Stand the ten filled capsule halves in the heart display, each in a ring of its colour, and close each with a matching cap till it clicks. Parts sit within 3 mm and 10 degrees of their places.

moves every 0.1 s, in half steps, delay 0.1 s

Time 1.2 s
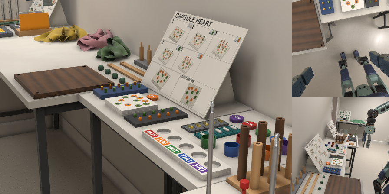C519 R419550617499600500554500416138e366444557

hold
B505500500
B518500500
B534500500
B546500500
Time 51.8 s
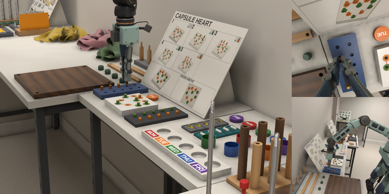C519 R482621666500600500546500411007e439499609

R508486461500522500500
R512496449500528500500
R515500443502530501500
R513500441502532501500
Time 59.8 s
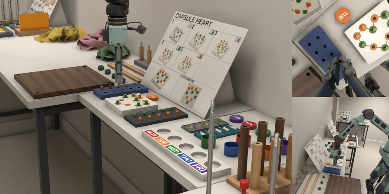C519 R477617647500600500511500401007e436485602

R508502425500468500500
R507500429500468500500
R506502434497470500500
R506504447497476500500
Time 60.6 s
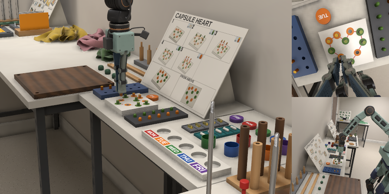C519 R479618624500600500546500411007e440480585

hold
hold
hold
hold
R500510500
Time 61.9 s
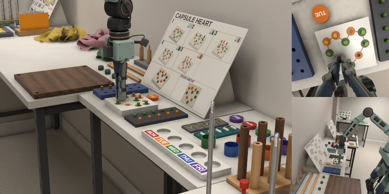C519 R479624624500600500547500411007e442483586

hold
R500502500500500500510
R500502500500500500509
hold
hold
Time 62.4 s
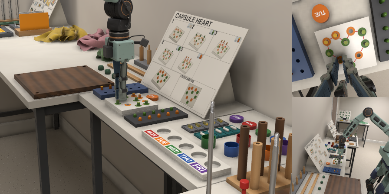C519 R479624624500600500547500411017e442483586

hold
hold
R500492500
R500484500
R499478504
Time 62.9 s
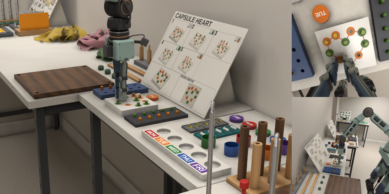C519 R479623624500600500547500411016e442483586

R497474510
R489480530
R484486553
R475494580
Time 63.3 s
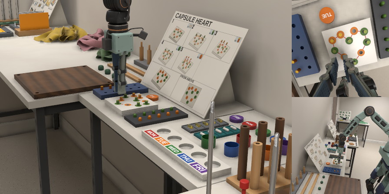C519 R478619626500600500546500411016e439480587

R471498595e489516553
R469500598
R470502593
R474504579
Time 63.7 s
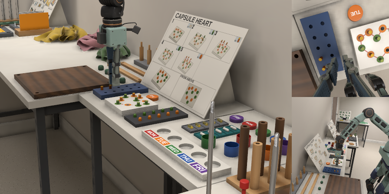C519 R472618648500600500547500411016e437483597

R481506559
R491504534
R496502518
R498502506
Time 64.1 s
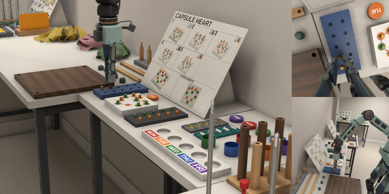C519 R468619658500600500547500411016e434487606

hold
hold
hold
hold
R500508500
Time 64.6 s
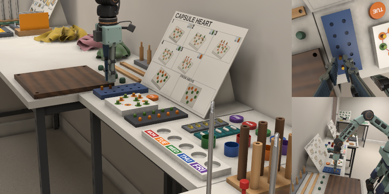C519 R468619659500600500547500411016e434487606

R500518500
R500522500
R500520500
R498516499
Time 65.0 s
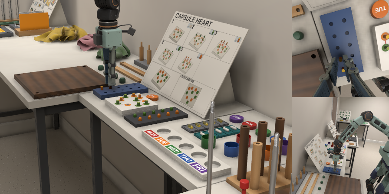C519 R468623659500600500547500412016e435489607

R498510499
hold
hold
R502500501500500500484
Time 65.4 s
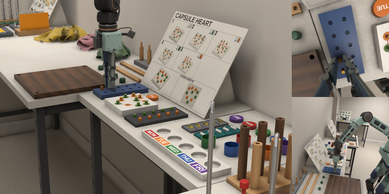C519 R468625659500600500547500412016e435490608

hold
R500500500
hold
hold
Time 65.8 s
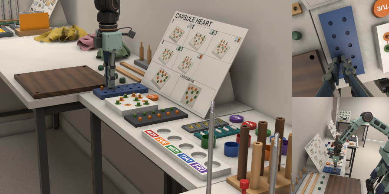C519 R468625659500600500547500412007e435490608

hold
R500492500
R500486500
R500478500
R501472496
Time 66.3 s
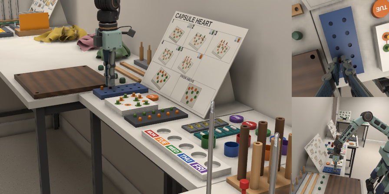C519 R468623659500600500547500412007e435489607

R506474482
R512478466
R519488444
R528494425
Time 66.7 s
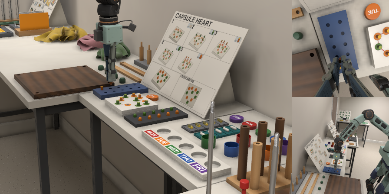C519 R469618655500600500547500412007e434485604

R533500416e521486445
R532500414e520488442
R530500414
R531500415
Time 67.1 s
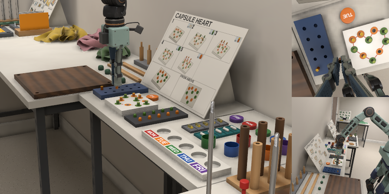C519 R476617638500600500547500412007e438481592

R531502415
R529502421
R524504437
R517504452
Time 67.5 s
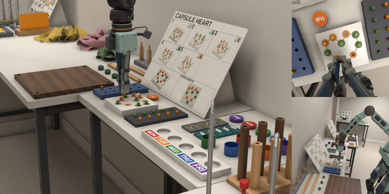C519 R481617622500600501547500412007e441479581

R509504472497500500500
R506502487
R501502496
hold
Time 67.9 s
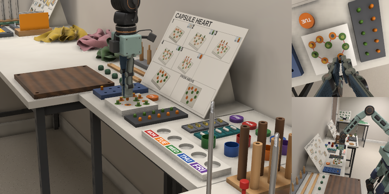C519 R485618613500600500547500412007e442480577

R500500500
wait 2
R500508500
R502516501
R502520501
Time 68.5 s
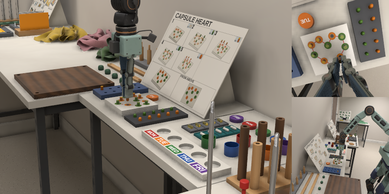C519 R485619613500600500547500412007e442480578

R500520500
R500518500
R502512501501500498500
R500508500
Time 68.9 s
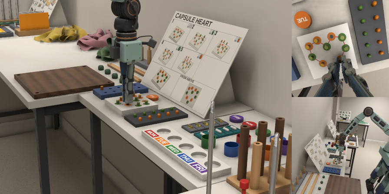C519 R485623613500600500547500412007e444483579

R500506500
hold
hold
hold
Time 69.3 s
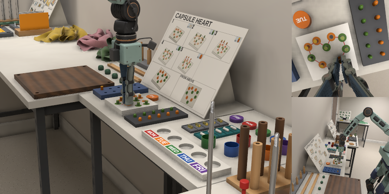C519 R485624613500600500547500411007e444483579

R500500500500500500510
R500500500500500500509
hold
hold
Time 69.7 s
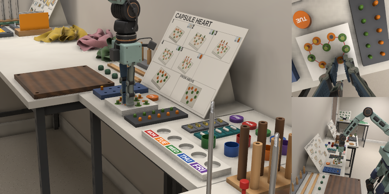C519 R485624613500600500547500412016e444483579

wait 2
R500494500
R500486500
R499478502
R494474508
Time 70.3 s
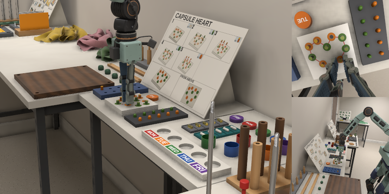C519 R485622613500600500547500412016e443483579

R483478528
R472486549500498500500
R461494572500494500500
R451500588e487504549
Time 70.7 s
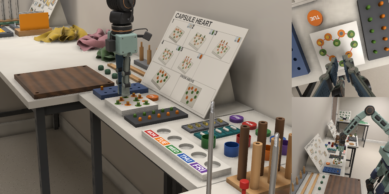C519 R481618620501600500548500412016e440479581

R446500595499494502500e484506553
R446500595500494500500
R449502590502494501500
R452502584502496501500
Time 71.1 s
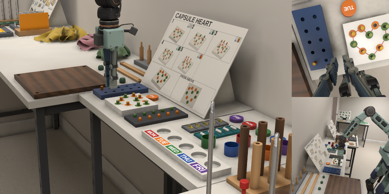C519 R469618641500600500551500414016e436480594

R461502572500496500500
R468504554
R484504530
R492504514
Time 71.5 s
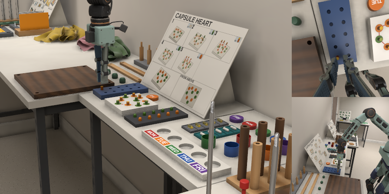C519 R462619654500600499553499415016e432482604

R498502506
hold
hold
hold
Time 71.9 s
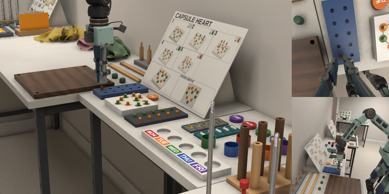C519 R461619656500600500553500415016e432483605

hold
R500508500
R498518499500498500500
R500522500
R501520498
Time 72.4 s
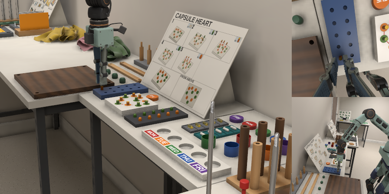C519 R461621655500600500554500416016e432484605

R501516498
R500510500
hold
hold
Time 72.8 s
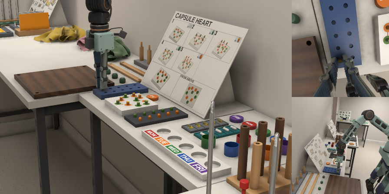C519 R461624655500600500554500416016e433486607

R500500500500500500484
hold
hold
hold
